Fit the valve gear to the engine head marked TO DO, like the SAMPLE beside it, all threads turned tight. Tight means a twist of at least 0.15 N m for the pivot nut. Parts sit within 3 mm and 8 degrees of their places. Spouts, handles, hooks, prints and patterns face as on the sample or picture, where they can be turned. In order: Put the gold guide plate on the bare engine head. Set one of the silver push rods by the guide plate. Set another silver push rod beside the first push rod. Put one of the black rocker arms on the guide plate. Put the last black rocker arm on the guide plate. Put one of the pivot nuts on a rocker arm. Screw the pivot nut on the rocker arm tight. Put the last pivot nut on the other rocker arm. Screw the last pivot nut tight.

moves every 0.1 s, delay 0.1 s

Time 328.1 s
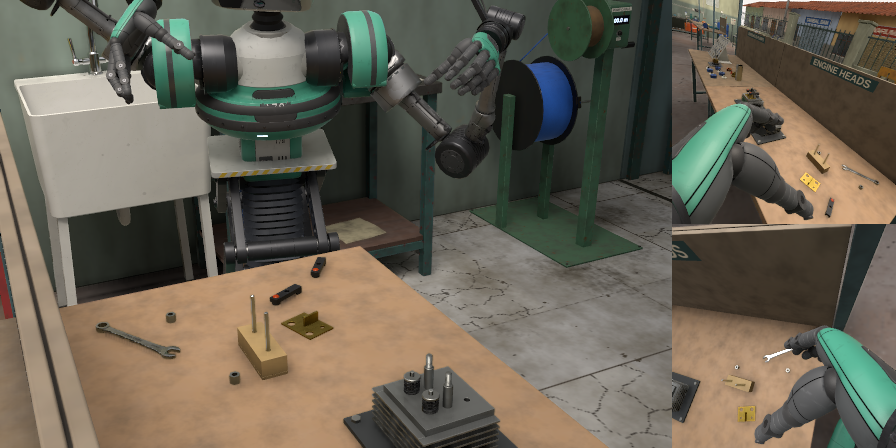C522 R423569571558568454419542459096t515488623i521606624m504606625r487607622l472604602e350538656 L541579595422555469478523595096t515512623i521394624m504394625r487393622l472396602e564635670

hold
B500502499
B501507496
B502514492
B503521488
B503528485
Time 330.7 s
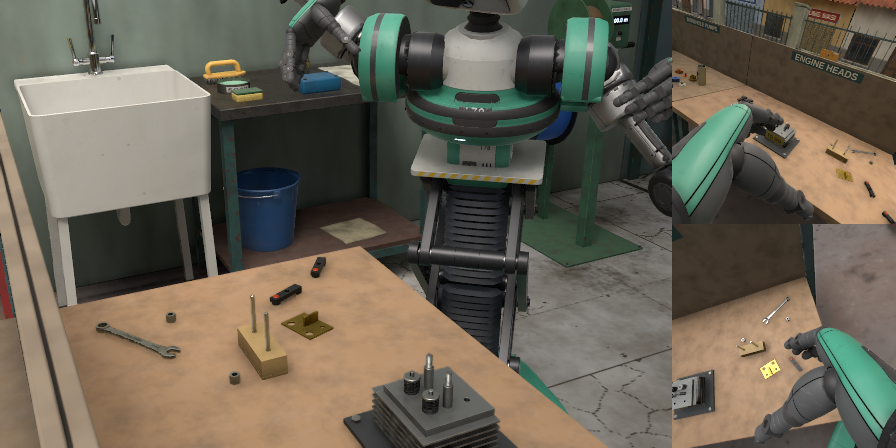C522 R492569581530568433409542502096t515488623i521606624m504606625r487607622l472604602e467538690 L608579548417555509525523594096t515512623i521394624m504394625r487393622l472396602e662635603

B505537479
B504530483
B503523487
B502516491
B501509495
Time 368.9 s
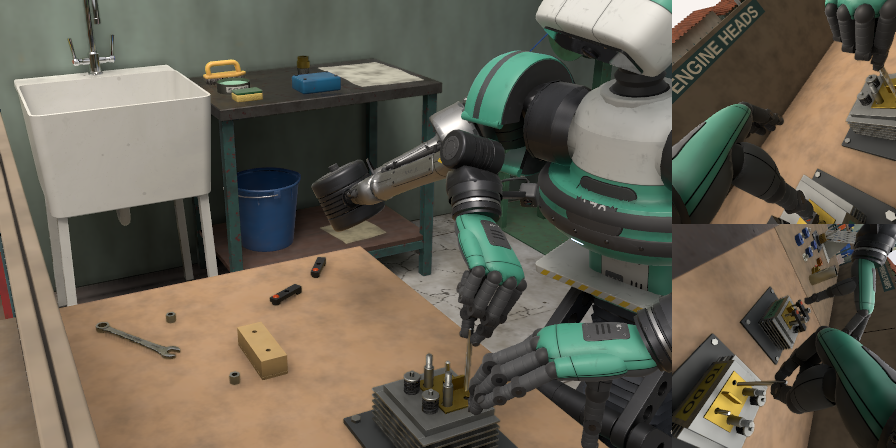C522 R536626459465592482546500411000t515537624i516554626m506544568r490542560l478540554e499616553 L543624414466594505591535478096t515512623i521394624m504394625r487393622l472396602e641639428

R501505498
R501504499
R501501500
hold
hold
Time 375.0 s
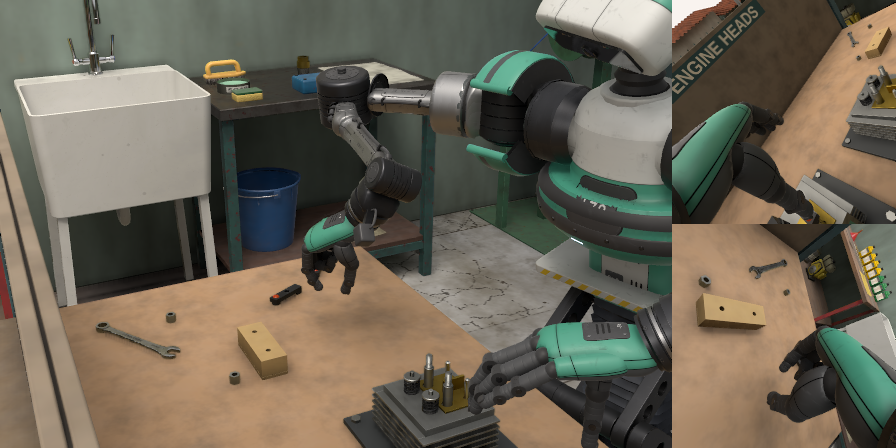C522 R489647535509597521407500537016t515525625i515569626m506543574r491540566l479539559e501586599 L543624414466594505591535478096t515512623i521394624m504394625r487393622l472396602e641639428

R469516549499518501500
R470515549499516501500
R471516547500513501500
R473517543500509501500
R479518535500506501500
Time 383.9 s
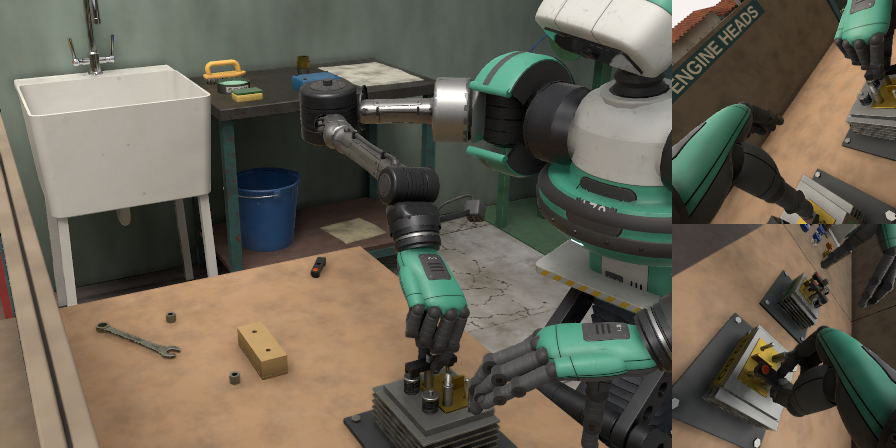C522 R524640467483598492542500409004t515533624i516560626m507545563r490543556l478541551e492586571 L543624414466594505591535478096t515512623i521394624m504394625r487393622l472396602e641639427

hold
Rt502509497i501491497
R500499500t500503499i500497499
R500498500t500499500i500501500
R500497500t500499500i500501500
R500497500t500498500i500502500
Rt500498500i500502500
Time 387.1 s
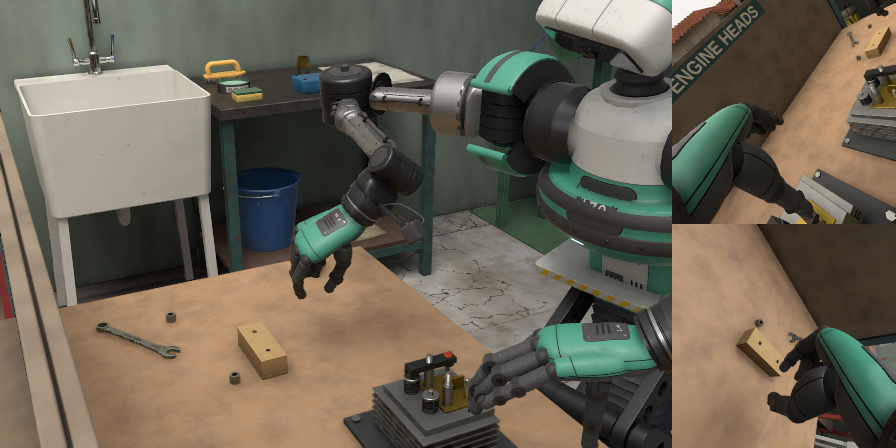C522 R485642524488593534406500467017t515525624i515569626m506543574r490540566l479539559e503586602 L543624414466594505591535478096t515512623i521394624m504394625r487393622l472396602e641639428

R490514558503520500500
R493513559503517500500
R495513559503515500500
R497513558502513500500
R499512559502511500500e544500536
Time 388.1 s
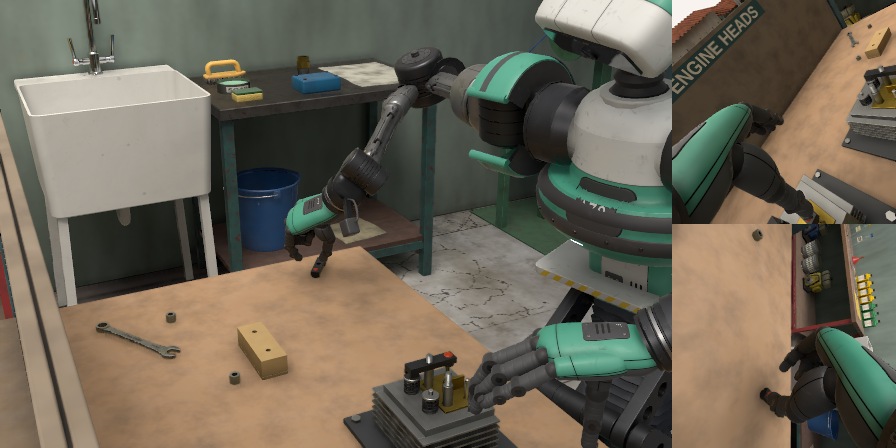C522 R483655583506591542401501512017t515525624i515569626m506543574r490540566l479539559e544584634 L543624414466594505591535478096t515512623i521394624m504394625r487393622l472396602e641639428

R504514530500502501500
R502513517
R501510507
R500505502
hold
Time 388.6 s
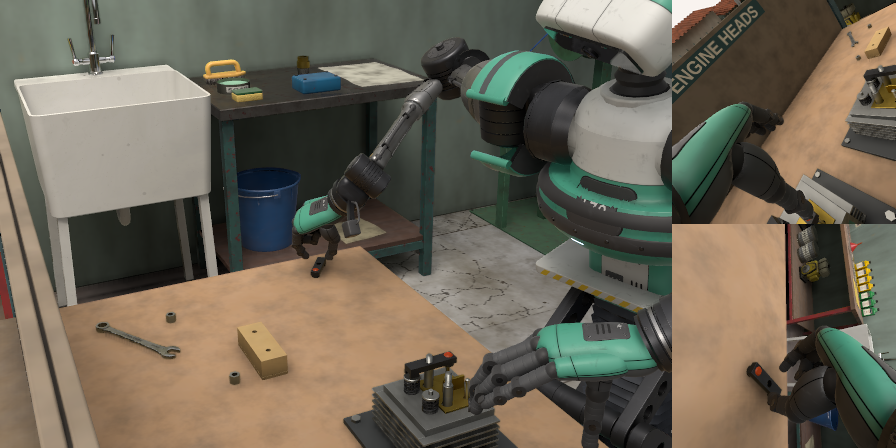C522 R485661594506591542401500514017t515525624i515569626m506543574r490540566l479539559e551582635 L543624414466594505591535478096t515512623i521394624m504394625r487393622l472396602e641639428

R500500500
hold
hold
R500503501
R500506502500501500500
R500508501
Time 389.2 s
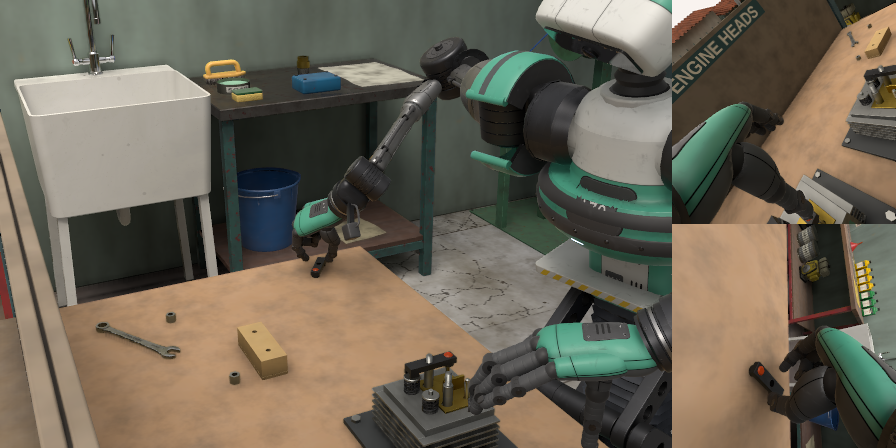C522 R485663594506591542401500515017t515525624i515569626m506543574r490540566l479539559e550582635 L543624414466594505591535478096t515512623i521394624m504394625r487393622l472396602e641639428

R500508500t500503500i500495499
R500506500t500505500i500493500
R501505500t500505500
Rt500505500i501494500
Rt500504500i501493500
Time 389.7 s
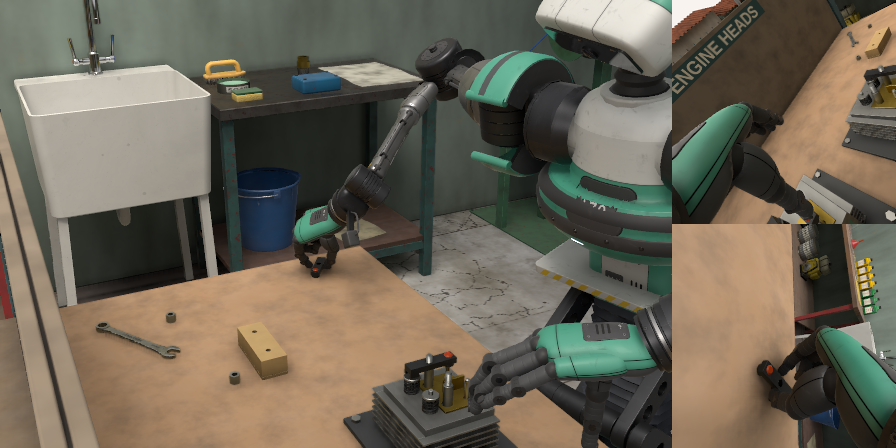C522 R485666594506591542401500515008t515530624i515562626m506543574r490540566l479539559e548582635 L543624414466594505591535478096t515512623i521394624m504394625r487393622l472396602e641639428

Rt500505500i501493500
Rt500501500i500497499
Rt501505498i501493497r500500499
Rt501510497i502490496m500500497r500500497l501500498
Rt501508498i501494498
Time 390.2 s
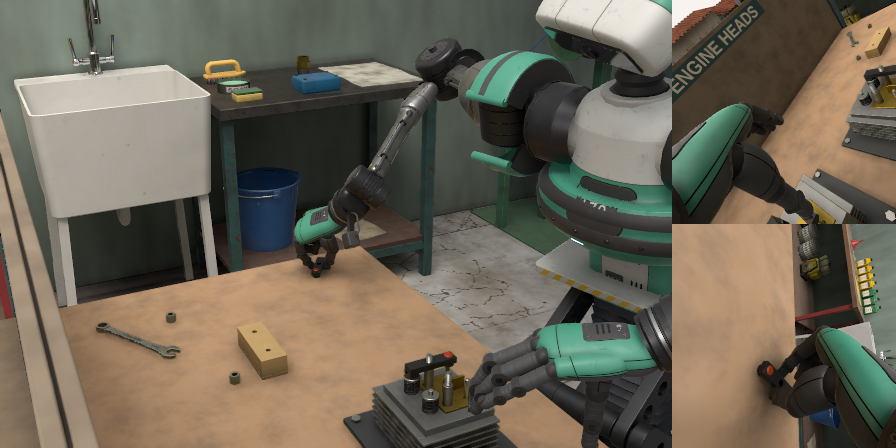C522 R485666594506591542401500515005t515531625i516558626m506544574r490540565l479539559e548582635 L543624414466594505591535478096t515512623i521394624m504394625r487393622l472396602e641639428

Rt501506499i501496499m500500497r500500497l501500497
Rm500500497r500500497
Rm500500497l500501498
R499500501m500500497r500501498
hold
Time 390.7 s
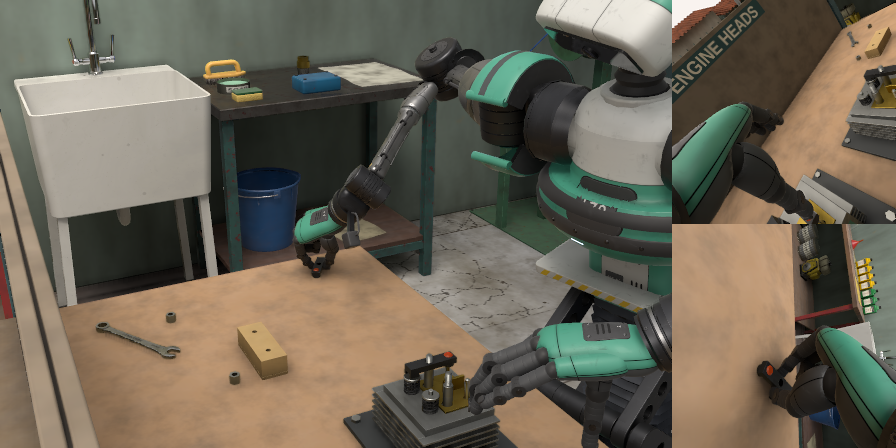C522 R485666594506591542401500515005t515531625i516559626m506544568r490540561l479540555e548582635 L543624414466594505591535478096t515512623i521394624m504394625r487393622l472396602e641639428

Rl500501499
R500500500
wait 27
R500497500
R500494500
R500488499
R500484496501499500500
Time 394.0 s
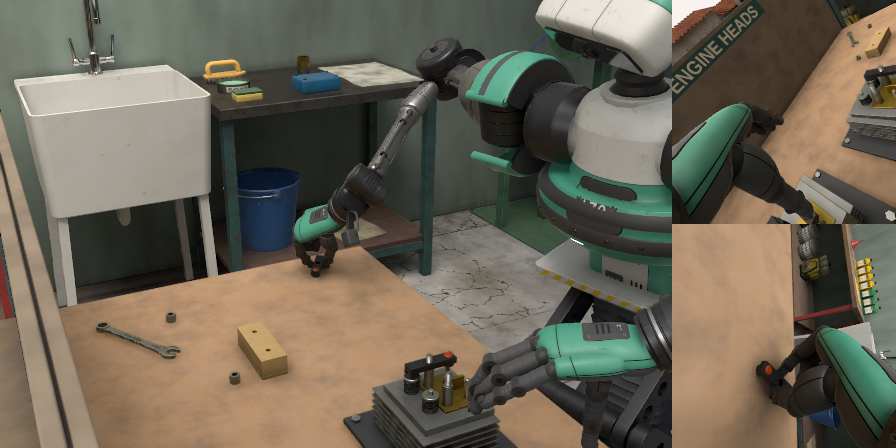C522 R485664594506591542401500515005t515531625i516559626m506544567r490541560l479541554e550582635 L543624414466594505591535478096t515512623i521394624m504394625r487393622l472396602e641639428

R498481489501497500500t502506498r499501499e501503500
R495481480500495500500t502507498i500494498m500500499l500500499e494506499
R492483470500492499500t501508498i500493498m500500498r500501498
R490485461500489499500t501509497i501492497m500500497r500501498l500500498
R489488453500486500500t501510497i502490497r500501498l500501498
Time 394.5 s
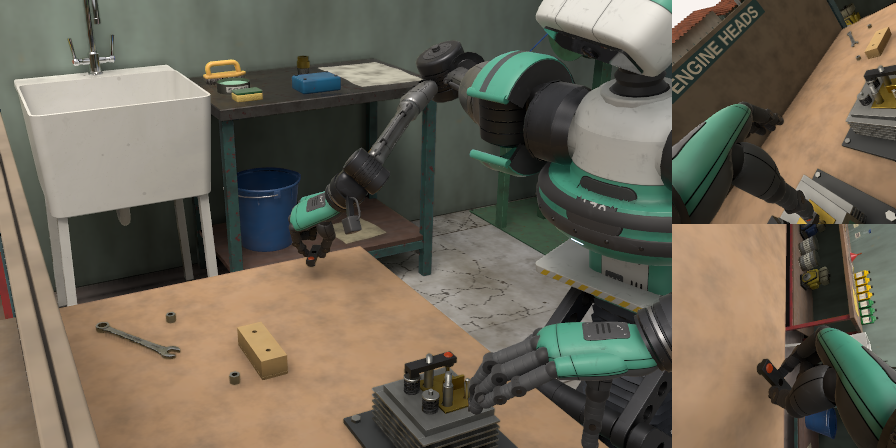C522 R482655585503590543400500506005t516532624i516559626m506544566r490542559l478541553e544584633 L543624414466594505591535478096t515512623i521394624m504394625r487393622l472396602e641639428

R489489447500484500500t501511497m500501498r500501498
R490491443500483500500t500512496i501489496m500501498
R491491443500483500500l500500499
R493491443499482500500
R495490443499482500500
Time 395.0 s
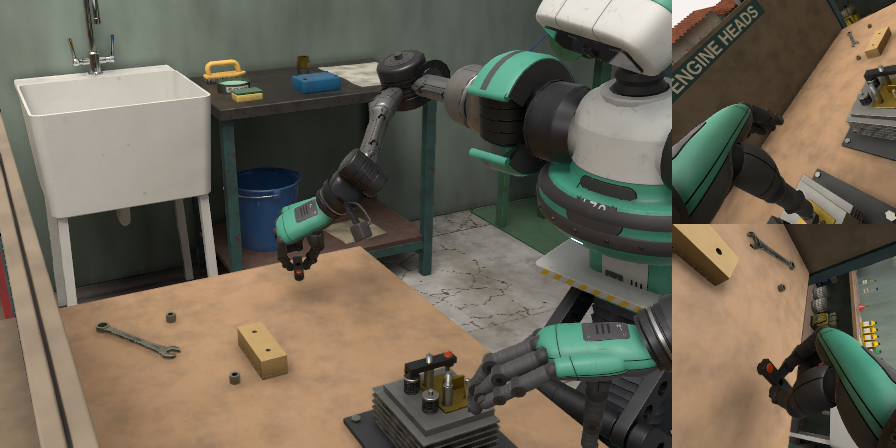C522 R476651558491590542402501478005t516533624i516559626m506545563r490543556l478542551e522586623 L543624414466594505591535478096t515512623i521394624m504394625r487393622l472396602e641639428

R496489443499481500500
R498489443499480500500
R501489444500479500500
R504489444500479500500
R506488444499478501500e477496468
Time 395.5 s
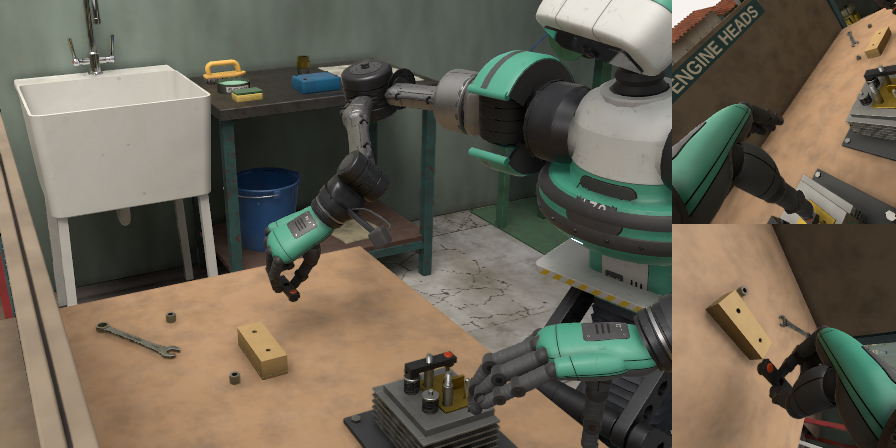C522 R475646529478590537416501446004t516533624i516559626m506545563r490543556l478542551e507587607 L543624414466594505591535478096t515512623i521394624m504394625r487393622l472396602e641639428

R509488445499477500500e480494469
R513487446499477500500e483496471
R517487447499476500500e486498471
R521487449499475500500e488497471
R524487451500475500500e488495472
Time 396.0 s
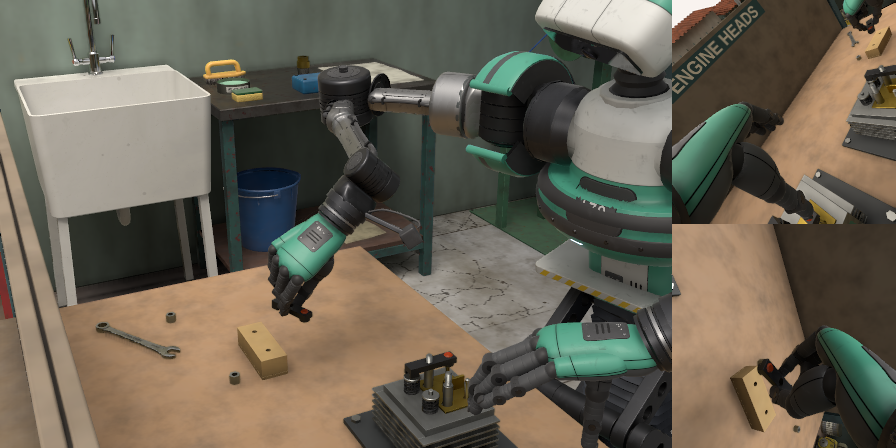C522 R480639500465591524444501417004t516533624i516559626m506545563r490543556l478542551e497585592 L543624414466594505591535478096t515512623i521394624m504394625r487393622l472396602e641638428

R528487453499474500500e490494474
R531486455499474500500
R536486459499474500500
R540486463500474500500
R543488467500474499500
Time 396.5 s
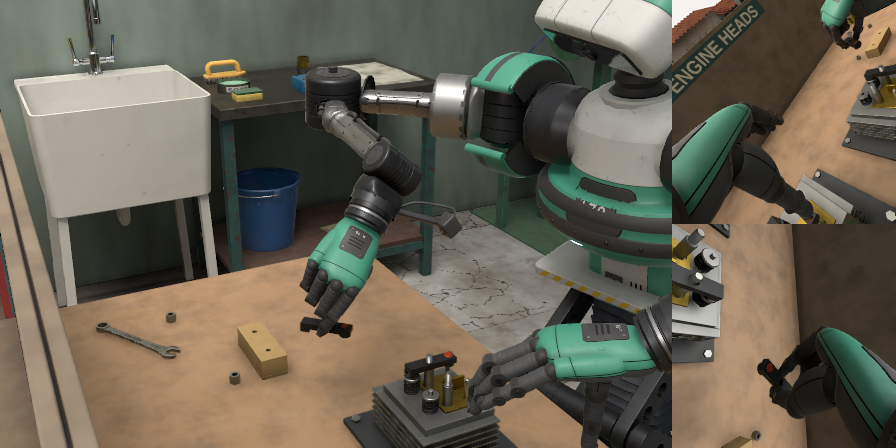C522 R495633476458590506486500401004t516533624i516559626m506545563r490543556l478542551e493582577 L543624414466594505591535478096t515512623i521394624m504394625r487393622l472396602e640639427

R546490469499474499500e497492476
R548493473499475499500e498494475
R549496477500476500500e499496473
R545501482500479500500t500511497i502488496e499501476
R538506486499483500500e500502480
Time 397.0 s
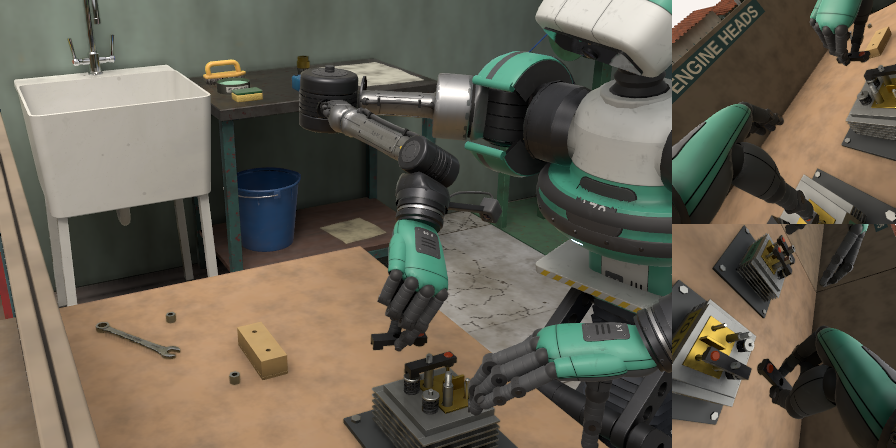C522 R518629461459591488530501404004t516533624i516559626m506545563r490543556l478542551e492580564 L543624414466594505591535478096t515512623i521394624m504394625r487393622l472396602e641639428

R528510491500488499500
R520509494500492499500
R511509497500495499500
R505508499
hold
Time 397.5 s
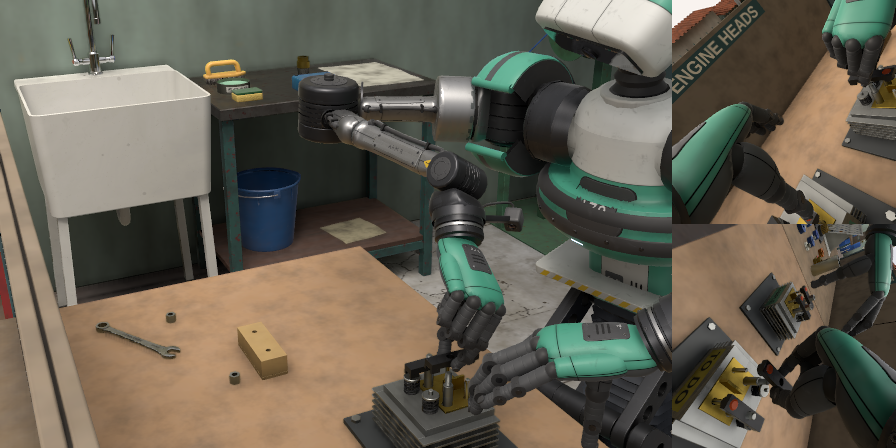C522 R530634457463591481545500411005t515533624i516559626m506545563r490543556l478542551e492582559 L543624414466594505591535478096t515512623i521394624m504394625r487393622l472396602e641639428

hold
hold
R497501500498501497500
R495503500496502494500
R496503501496502495500
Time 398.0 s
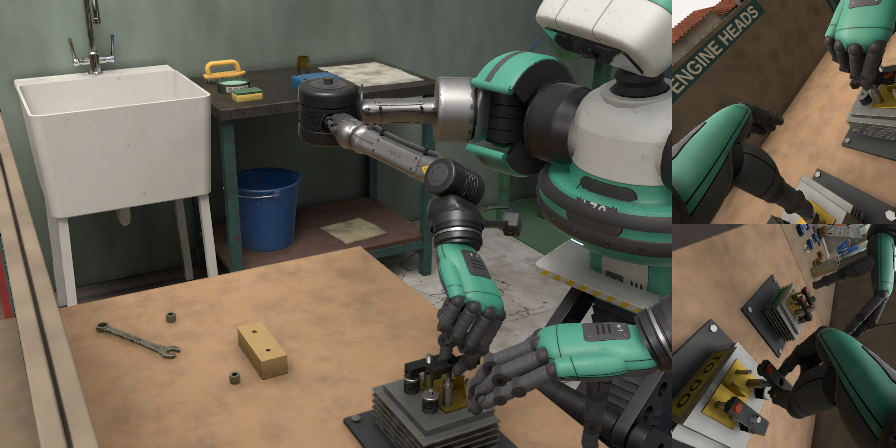C522 R529635457466592479544496410005t515533624i516559626m506545563r490543556l478542551e492584561 L543624414466594505591535478096t515512623i521394624m504394625r487393622l472396602e641639428

R498501501
hold
hold
hold
hold
hold
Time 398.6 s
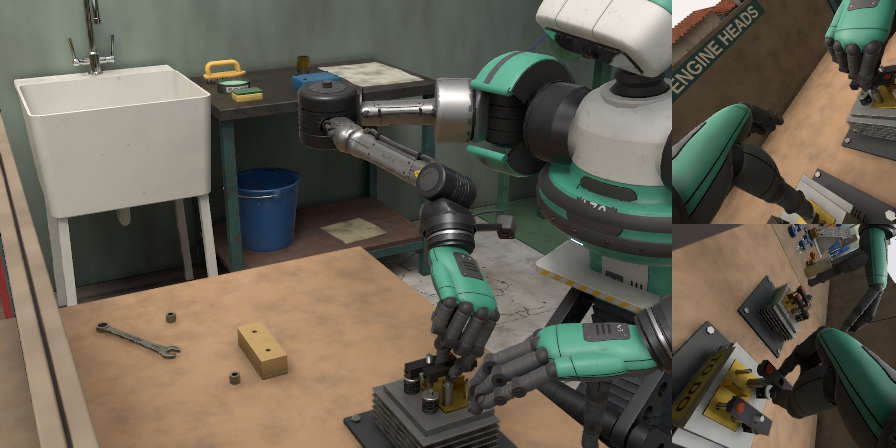C522 R529635457468592478543494410005t515533624i516559626m506545563r490543556l478542551e492585562 L543624414466594505591535478096t515512623i521394624m504394625r487393622l472396602e641639428

R501501500500500499500
R501503500
R500505500
R500505500
R500505500
R500504501
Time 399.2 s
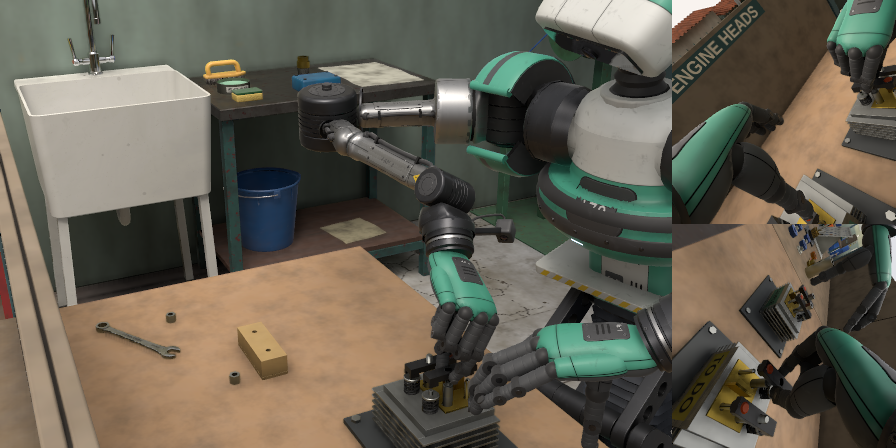C522 R529637457468592478543493410005t515533624i516559626m506545563r490543556l478542551e492586562 L543624414466594505591535478096t515512623i521394624m504394625r487393622l472396602e641639428

R500505501
R500505500
R500505500
R501504500
hold
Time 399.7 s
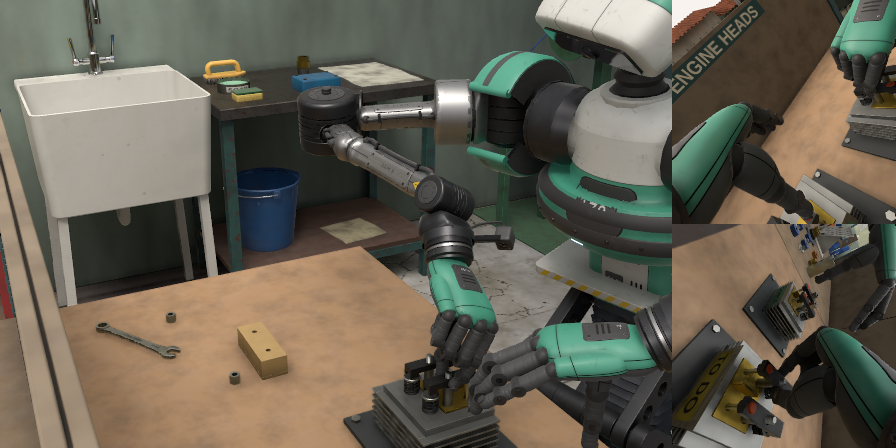C522 R529640457468592478543493410005t515533624i516559626m506545563r490543556l478542551e492588562 L543624414466594505591535478096t515512623i521394624m504394625r487393622l472396602e641639428

R500501500
hold
hold
R500499500t501505498i501494498
Rt501500500i500499500
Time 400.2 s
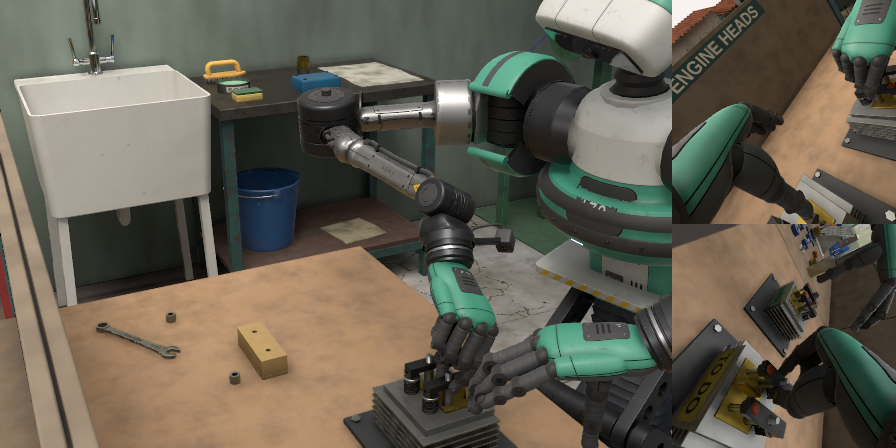C522 R529641457468592478543493410005t514533624i516559626m506545563r490543556l478542551e492588562 L543624414466594505591535478096t515512623i521394624m504394625r487393622l472396602e641639428

R500498500t500499500i500501500
R500497500t500499500i500502500
R500497500t500498500i500502500
Rt500498500i500503500
Rt500496500i499505500m500498503r500499502l501499503
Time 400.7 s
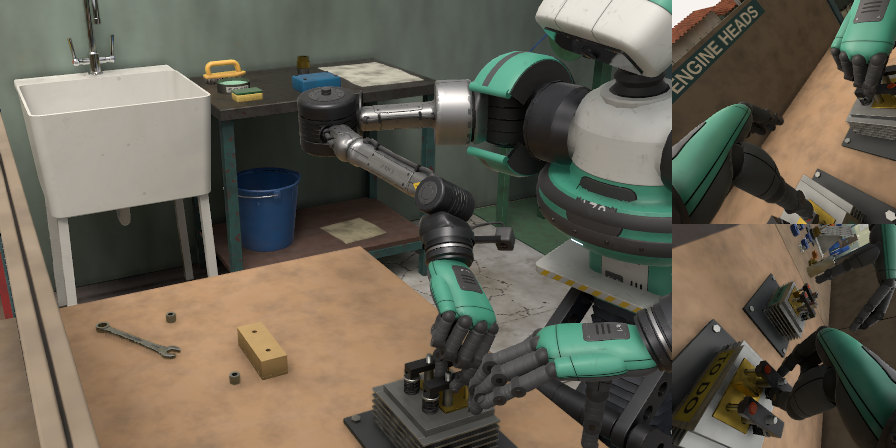C522 R529640457468592478543493410009t515530624i516562626m506545563r490543556l478542551e492587562 L543624414466594505591535478096t515512623i521394624m504394625r487393622l472396602e641639428

Rt500498500m500499504r500497504
Rm500499507r500498506l501498506
R500499501m500500506r500499503l500499503
R500496501m500500503r500500502l500500503
R500491500m500500502r500500502l500500502
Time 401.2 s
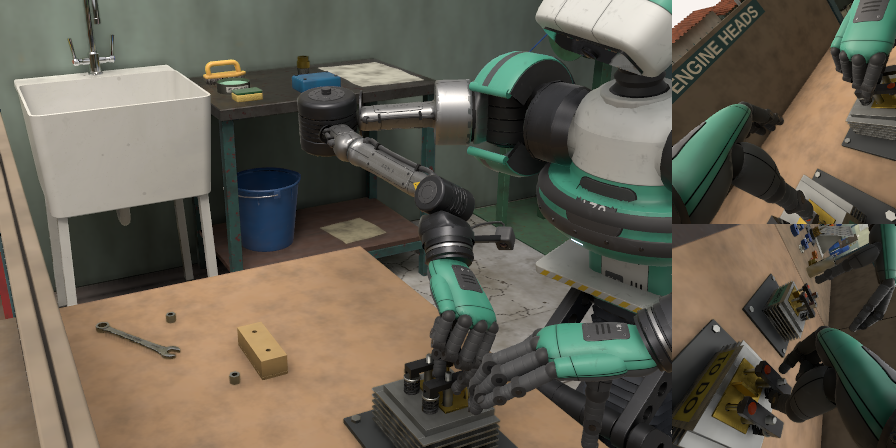C522 R529640457468592478543493410013t514527624i515567626m506543570r490540562l478539556e492587562 L543624414466594505591535478096t515512623i521394624m504394625r487393622l472396602e641639428

R499484501m500500502
R496479503500500499500t500499500i500501499r500500502l500500502
R486478508501500498500m500500502r500500502l501500501
R477482513502500497500m500500502r500500502e501487523
R465488520503501496500
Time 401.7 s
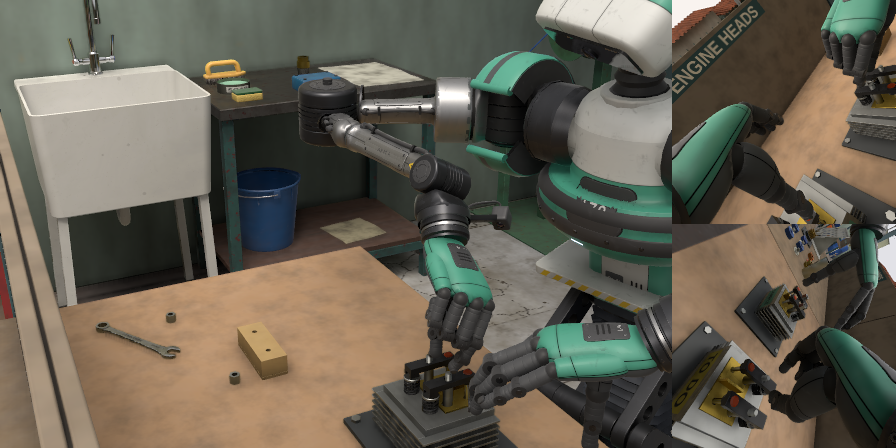C522 R525631459470593479543493410014t514527624i515567625m506543573r490540565l479539559e492582568 L543624414466594505591535478096t515512623i521394624m504394625r487393622l472396602e641639428

R456495525504501494500t501500500
R450502528505501494500
R449508528505501494500
R450514528505502494500
R451518528504502493500
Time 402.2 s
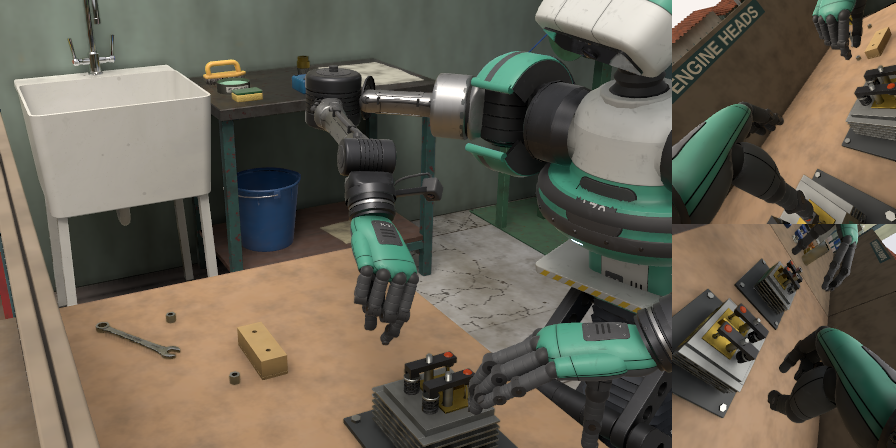C522 R503631473479597486541495409014t515526624i515568625m506543574r490540566l479540559e495584585 L543624414466594505591535478096t515512623i521394624m504394625r487393622l472396602e641639428

R451520528504501494500e506505518
R451521528504501494500
R452522527505501494500
R452523528505501494500
R452522527504501495500
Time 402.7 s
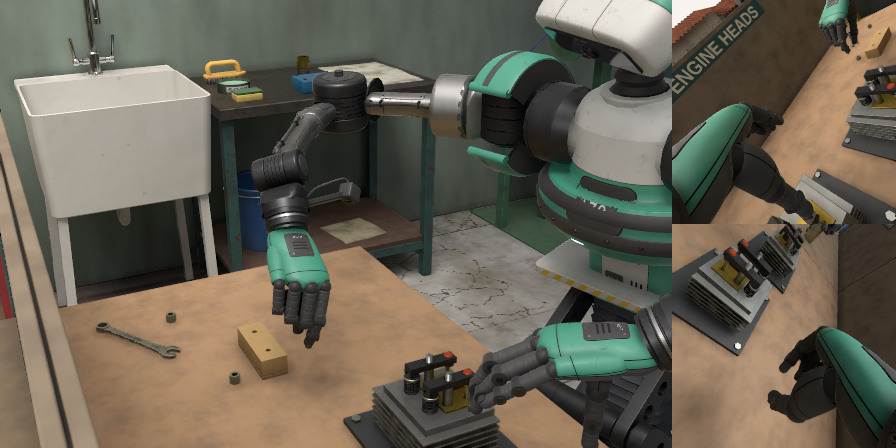C522 R479642487491599493538497408014t515526624i515568625m506543574r490540566l479540559e497588591 L543624414466594505591535478096t515512623i521394624m504394625r487393622l472396602e641639428

R453522526504501495500
R459524523504501495500
R467526519503500496500e496506487
R478526513502500498500
R487523508502500499500
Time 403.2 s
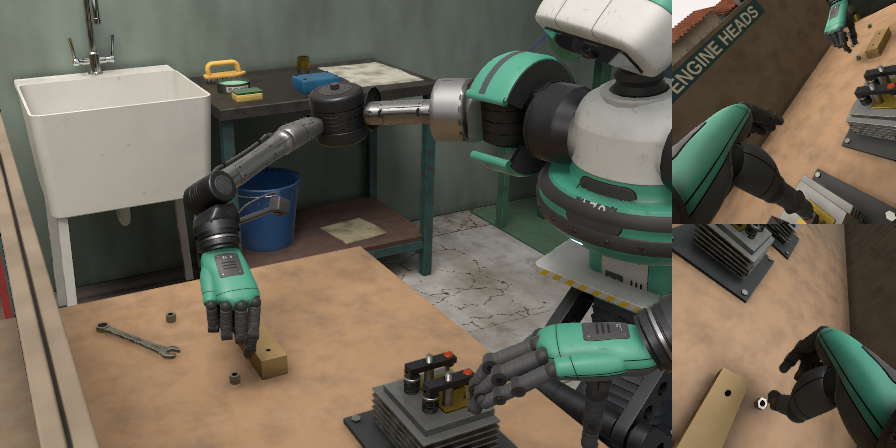C522 R459655499500600499537499407014t515526624i515568625m506543574r490540566l479540559e496592586 L543624414466594505591535478096t515512623i521394624m504394625r487393622l472396602e641639428

R494518503
R498512501
R500506500
R501502500
hold
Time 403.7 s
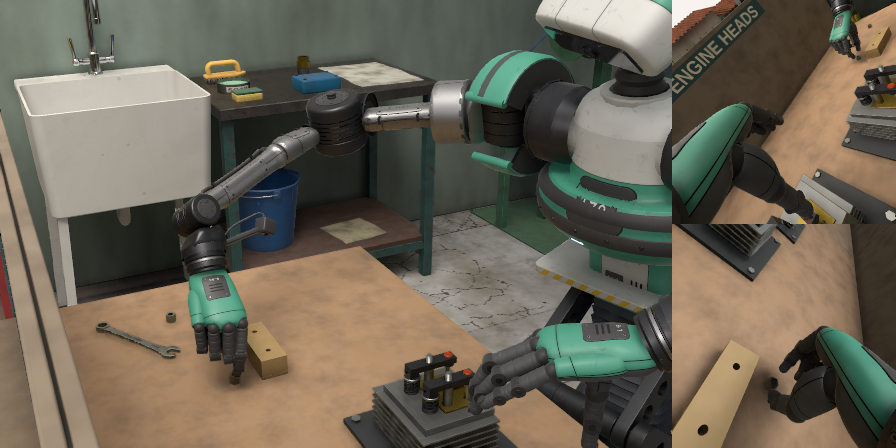C522 R456662501500600500537500407014t515526624i515568625m506543574r490540566l479540559e495594584 L543624414466594505591535478096t515512623i521394624m504394625r487393622l472396602e641639428

hold
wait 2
R500502499500496500500
R500506498499492500500
R500509498
R500510499t500502500i500499500
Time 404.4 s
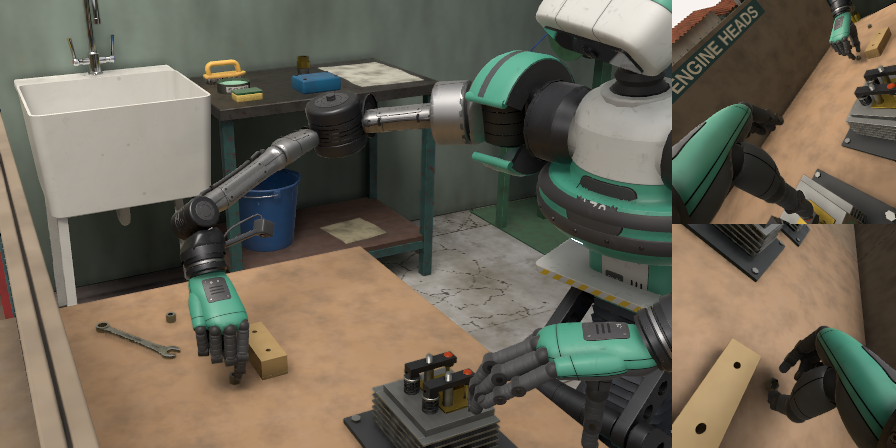C522 R456663500500600499543499410014t515526624i515568625m506543574r490540566l479540559e495595582 L543624414466594505591535478096t515512623i521394624m504394625r487393622l472396602e641639428

R500508500t500504500i500497500
R501505501
Rt500504500i500497500
Rt500503500i500497500
Rt500503500i500497500
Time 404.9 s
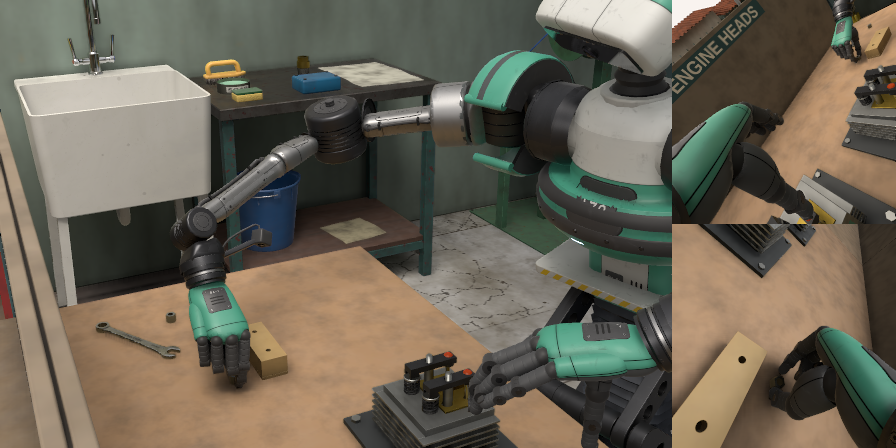C522 R456666500500600499544499410008t515531624i515565625m506543574r490540566l479540559e495596581 L543624414466594505591535478096t515512623i521394624m504394625r487393622l472396602e641639428

Rt499503500i500497500
Rt499503500i500496500
Rt500503500
Rt501500500i500501500
Rt501504499i501496499r500500499
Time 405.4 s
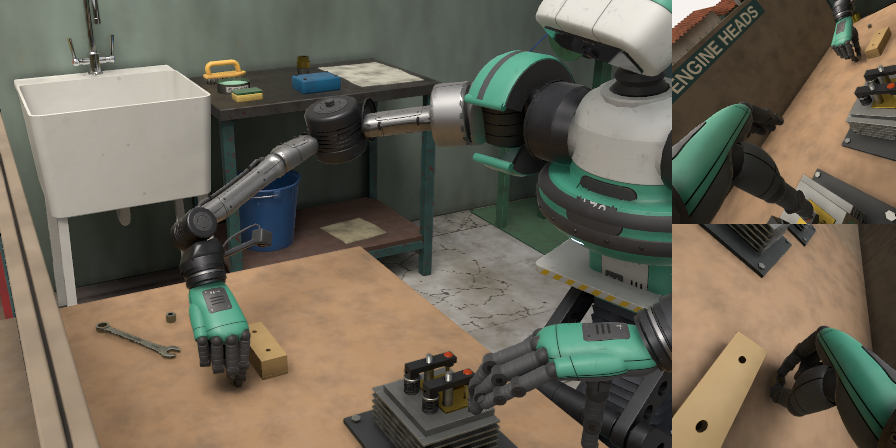C522 R456666500500600499543499410003t515534624i515561625m506543574r490540566l479540559e495596581 L543624414466594505591535478096t515512623i521394624m504394625r487393622l472396602e641639428

R500500500t501508497i502492497m500500497r500500497l500500498
R500500500501499501500t501510497i502489497
Rm500500497r500500497l501500497
Rt501510497m500500497r500500497
Rm500500497r500500497l501500498
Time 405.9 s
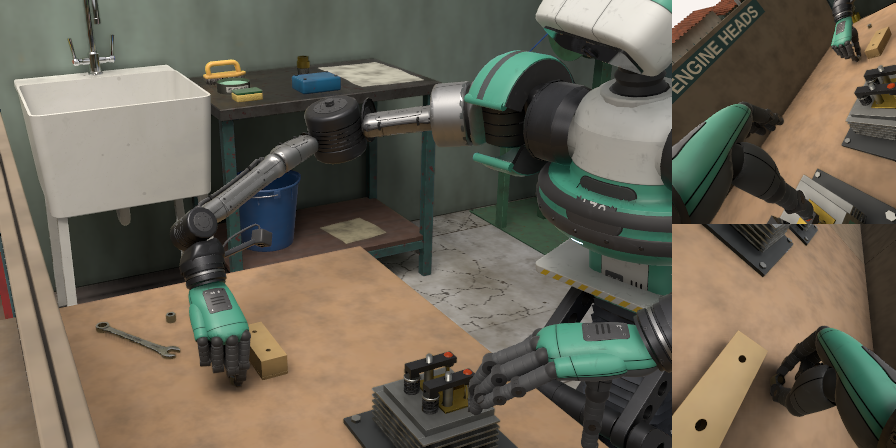C522 R456666500499600500544500410002t515535624i516560625m506543571r490540562l479540556e495596581 L543624414466594505591535478096t515512623i521394624m504394625r487393622l472396602e641639428

Rm500500497r500500497l500500498
Rm500500497r500500497l500500498
hold
Rm500500497r499501498l500501498
hold
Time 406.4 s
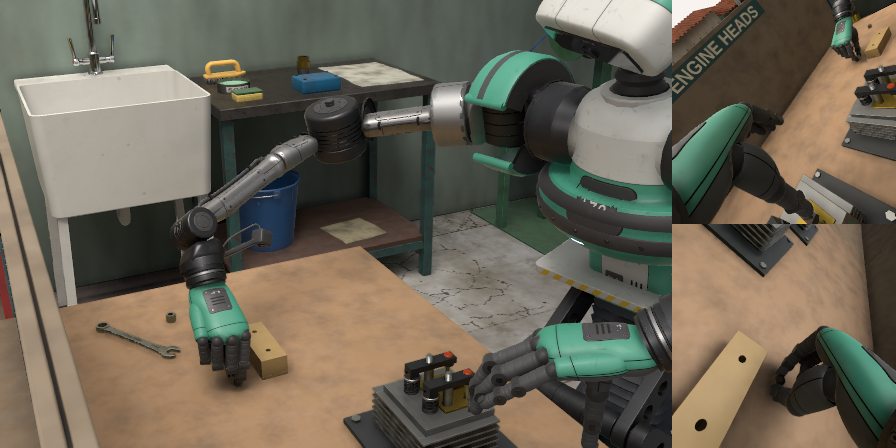C522 R456666500499600500544500410002t515535624i516560625m507543566r490540558l479540553e495596581 L543624414466594505591535478096t515512623i521394624m504394625r487393622l472396602e641639428

R500497500
R500494500m500501498r500501499l500501499
R500488500
R501483500
R504477498m500501499r500502499
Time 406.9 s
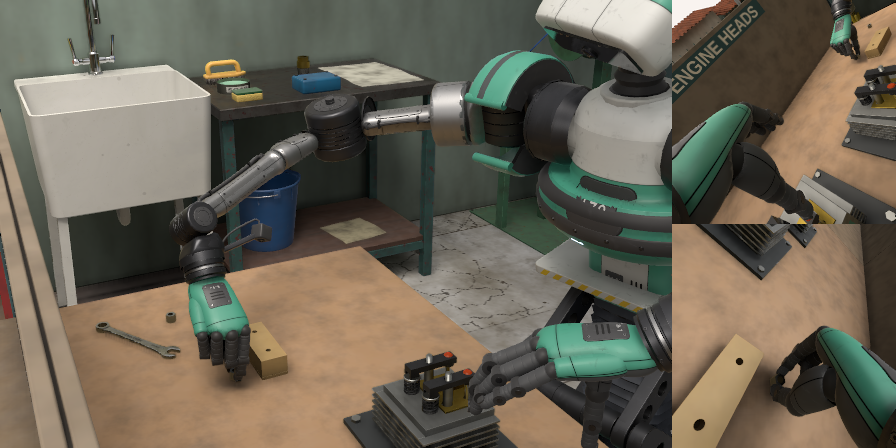C522 R456662500499600500544501410002t515535624i516560625m507544563r490541557l478542552e495595582 L543624414466594505591535478096t515512623i521394624m504394625r487393622l472396602e641639428

R508474496e500488506
R516472492
R524473489500499499500
R534475483500498499500
R541477480
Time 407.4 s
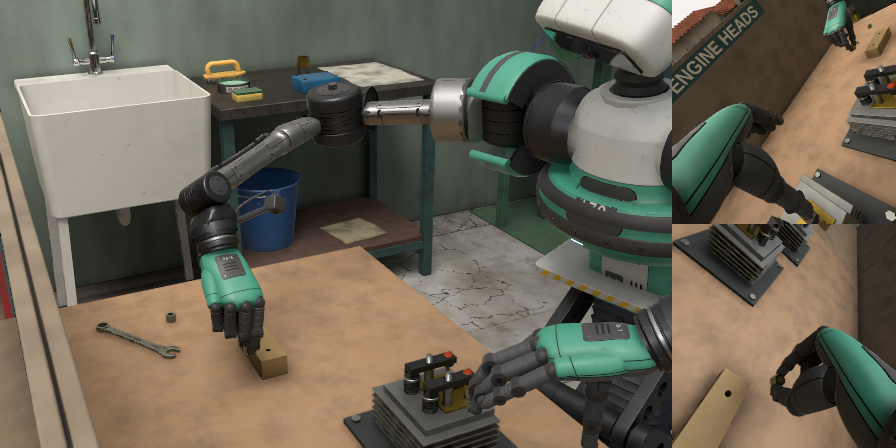C522 R466649495500600500545500411003t515535624i516560625m507545562r490543556l478542551e495590585 L543624414466594505591535478096t515512623i521394624m504394625r487393622l472396602e641639428

R546477477500498500500
R548477477500498500500e499491498
R549478476500497500500e498490494
R549478476e497490491
R550479476499498499500e497492488
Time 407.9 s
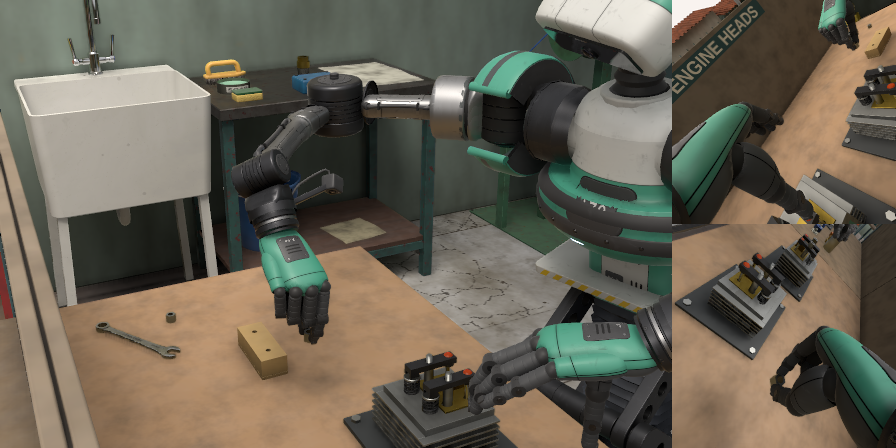C522 R490638483499600501549501413003t515535624i516560625m507545562r490543556l478542551e494586584 L543624414466594505591535478096t515512623i521394624m504394625r487393622l472396602e641639428

R550480476499498499500e496492484
R549481475500498499500e496491481
R548486476500498499500e496493476
R544491478500498500500e497492477
R538499482500498500500
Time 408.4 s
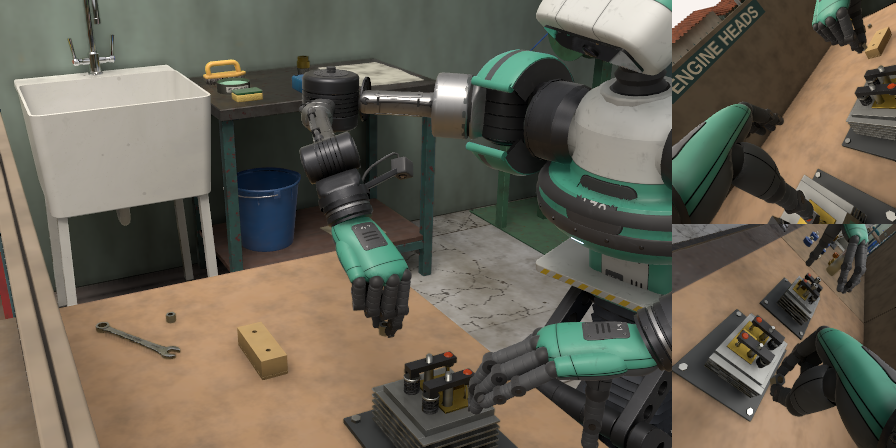C522 R514630471500600500552500414003t515535624i516560625m507545562r490543556l478542551e492581573 L543624414466594505591535478096t515512623i521394624m504394625r487393622l472396602e641638428

R528504487
R519506490499499499500
R511508495
R505507498
hold
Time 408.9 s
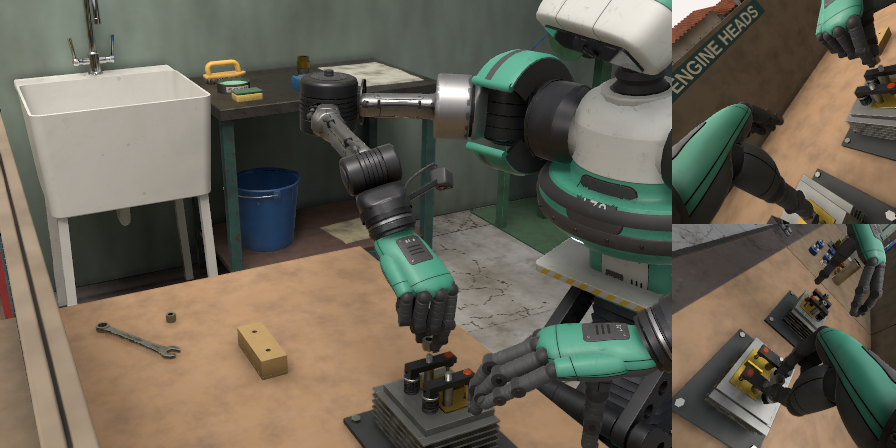C522 R523633466500600500553500415003t515535624i516560625m507545562r490543556l478542551e492582568 L543624414466594505591535478096t515512623i521394624m504394625r487393622l472396602e641639428

hold
hold
R501502501
R502503501
hold
hold
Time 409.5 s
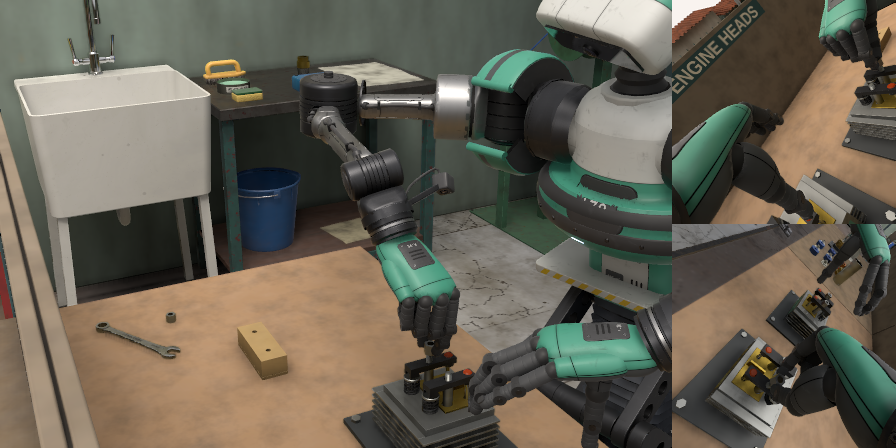C522 R524634467500600500553500415003t515535624i516560625m507545562r490543556l478542551e492583568 L543624414466594505591535478096t515512623i521394624m504394625r487393622l472396602e641639428

R500500500
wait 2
R500501500
R500503500
R500505500
R500505500
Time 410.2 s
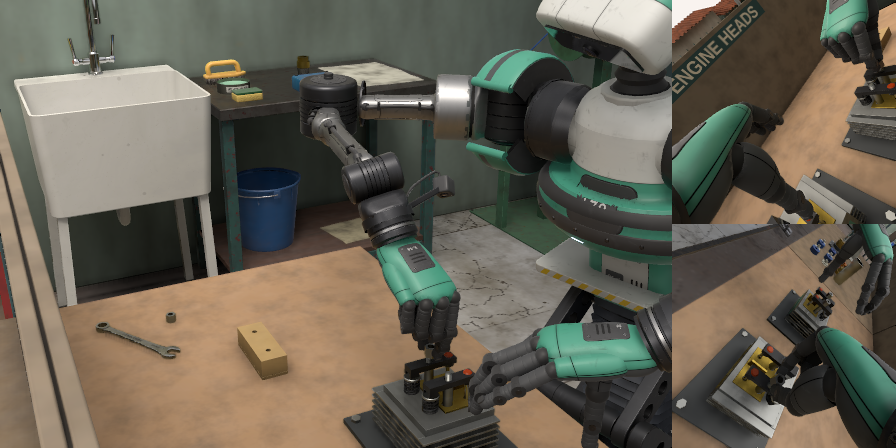C522 R524635466500600500553500415002t516535624i516560625m507545562r490543556l478542551e492583568 L543624414466594505591535478096t515512623i521394624m504394625r487393622l472396602e641639428

R500505501
R500499500
hold
R500499500
hold
